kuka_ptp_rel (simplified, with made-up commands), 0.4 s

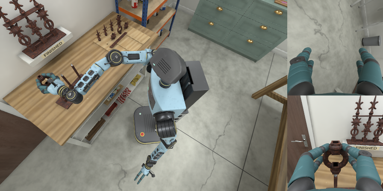R joints 110 -6 -119 52 37 -83 -171, 726 -88 1142, 83 -56 -4, -56 -83 1, 23, tips 18 -18 130, 19 21 131, -19 40 131, -19 -37 131. L joints -19 4 29 48 59 12 129, 196 517 426, 41 59 -70, 69 30 66, 112, tips 19 66 131, 19 -66 131, -19 -66 131, -19 66 131. Torso joints 620. Base. Camera 259 367 1827, -11 -42 -90, -99 11 7

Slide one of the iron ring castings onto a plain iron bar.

R: PTP_REL {A1 -1.19, A2 -0.29, A3 -0.60, A4 -0.16, A5 -0.77, A6 -0.52, A7 1.45}
R: GRIP(7.6)
R: SET_thumb({thumb_x -0.5, thumb_y -1.3, thumb_z 0.4})
